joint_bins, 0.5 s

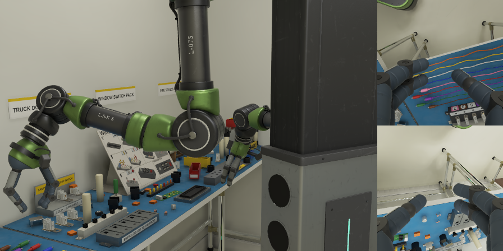R joints -9 -9 100 -13 -65 -115, 449 -131 135, 2 40 -92, -68 68 28, 35, tips 0 -27 145, 12 25 147, -12 25 147. L joints 48 -11 115 -32 -81 -127, 271 521 222, 0 0 -100, -22 98 0, 29, tips 0 24 145, 12 -23 146, -12 -23 146. Torso joints 816. Base. Camera -711 622 545, 88 -45 -16, -46 -89 -1

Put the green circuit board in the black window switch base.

124 136 114 121 152 75 71 128 128 128 128 128 128 128 128 128 128 128 128 128 128 128 60 128 128 128 128 128 128 128 128 128 128 128 128 128
